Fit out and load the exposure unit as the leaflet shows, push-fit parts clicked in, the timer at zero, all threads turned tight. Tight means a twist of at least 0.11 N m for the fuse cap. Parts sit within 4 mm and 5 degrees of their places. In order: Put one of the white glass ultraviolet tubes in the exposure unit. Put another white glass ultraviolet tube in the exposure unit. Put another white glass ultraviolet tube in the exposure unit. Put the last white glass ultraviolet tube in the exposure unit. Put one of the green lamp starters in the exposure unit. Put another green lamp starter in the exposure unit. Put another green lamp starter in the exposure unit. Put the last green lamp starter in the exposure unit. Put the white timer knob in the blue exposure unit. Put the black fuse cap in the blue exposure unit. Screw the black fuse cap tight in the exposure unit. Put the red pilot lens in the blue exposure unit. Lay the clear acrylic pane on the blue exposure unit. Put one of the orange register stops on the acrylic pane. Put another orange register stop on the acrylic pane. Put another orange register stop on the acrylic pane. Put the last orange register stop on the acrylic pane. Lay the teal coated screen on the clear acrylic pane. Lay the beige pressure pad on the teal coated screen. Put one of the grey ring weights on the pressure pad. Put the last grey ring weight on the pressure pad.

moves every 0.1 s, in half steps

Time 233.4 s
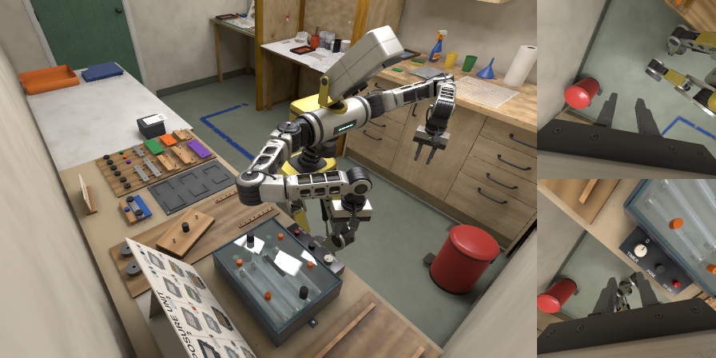C539 R563687408500600500400500493034e490642413 L651675493500600500416500554033e681625557

B500500528
B501500513
R498500498 L498500496 B506500503
B517500499
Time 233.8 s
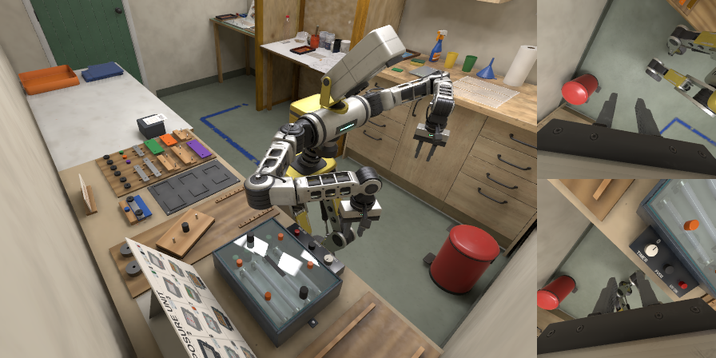C539 R568686408500600500401500490034e497642409 L653675495500600499414500551033e680625563

B531500500
B544500502
B553500502
B558500502
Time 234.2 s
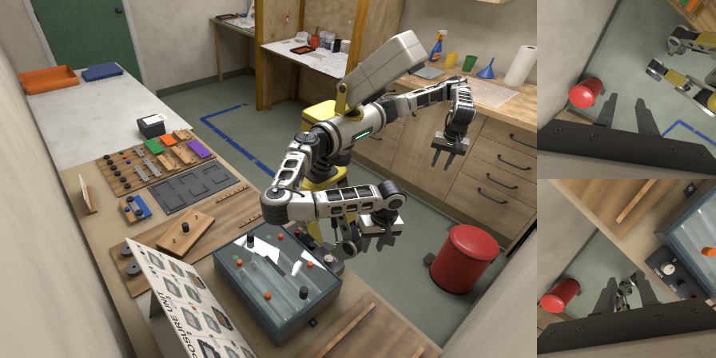C539 R581686392500600500401500489034e507642395 L666675480500600500414500550033e690625549

B560500502
B557500502
B551500502
L500500502 B541500501
